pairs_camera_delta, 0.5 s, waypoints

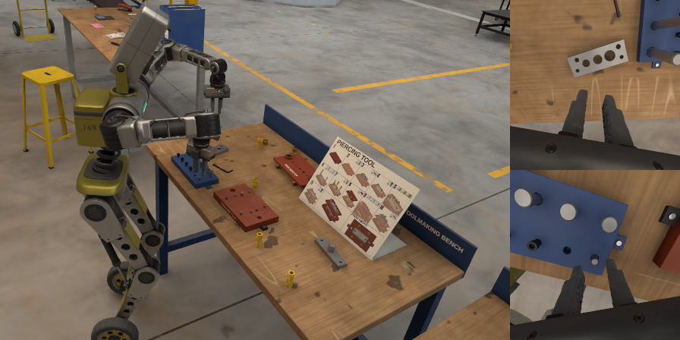R -228 4 1816, -10 86 51, 89 31 -34, 29. L -178 -268 2006, -9 86 50, -95 7 -30, 21. Base. Camera 1032, 10 -85 -51

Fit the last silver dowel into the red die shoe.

R: position x=+1 y=-1 z=+1 rotation rx=+0.2 ry=+0.0 rz=-0.1 | L: position x=-18 y=-7 z=+46 rotation rx=+2.3 ry=-15.1 rz=-8.6 | base forward=+0 left=+0 turn_left=+0.0
